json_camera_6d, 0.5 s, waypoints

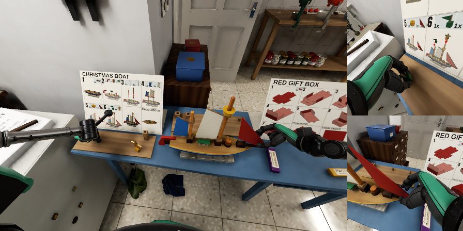R 345 99 588, -53 47 70, 18 -75 64, 25, tips 15 27 124, 24 67 125, 7 67 125, -10 41 66, -22 40 59. L -378 113 715, 2 59 80, 85 41 -33, 17, tips 15 -28 124, 24 -60 126, 6 -60 126, -10 -40 61, -21 -39 56. Base. Head 12 45. Camera 633, -1 -68 -73
{"right": {"position": [0.345, 0.099, 0.588], "rotation": [-0.828, -0.467, -0.310, 0.181, -0.746, 0.641], "gripper": 0.025, "thumb": [0.015, 0.027, 0.124], "index": [0.024, 0.067, 0.125], "middle": [0.007, 0.067, 0.125], "ring": [-0.010, 0.041, 0.066], "little": [-0.022, 0.040, 0.059]}, "left": {"position": [-0.378, 0.113, 0.715], "rotation": [0.528, -0.689, 0.496, 0.849, 0.414, -0.328], "gripper": 0.017, "thumb": [0.015, -0.028, 0.124], "index": [0.024, -0.060, 0.126], "middle": [0.006, -0.060, 0.126], "ring": [-0.010, -0.040, 0.061], "little": [-0.021, -0.039, 0.056]}, "base": [0.000, 0.000, 0.000], "head": [0.213, 0.787]}

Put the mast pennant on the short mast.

{"right": {"position": [0.380, 0.062, 0.540], "rotation": [-0.857, -0.428, -0.287, 0.163, -0.754, 0.636], "gripper": 0.030, "thumb": [0.015, 0.024, 0.124], "index": [0.024, 0.069, 0.125], "middle": [0.007, 0.069, 0.125], "ring": [-0.010, 0.041, 0.066], "little": [-0.021, 0.040, 0.058]}, "left": {"position": [-0.312, 0.072, 0.661], "rotation": [0.651, -0.624, 0.432, 0.758, 0.507, -0.410], "gripper": 0.002, "thumb": [0.016, -0.043, 0.120], "index": [0.023, -0.052, 0.123], "middle": [0.006, -0.052, 0.122], "ring": [-0.010, -0.041, 0.057], "little": [-0.021, -0.040, 0.053]}, "base": [0.000, 0.000, 0.000], "head": [0.213, 0.787]}
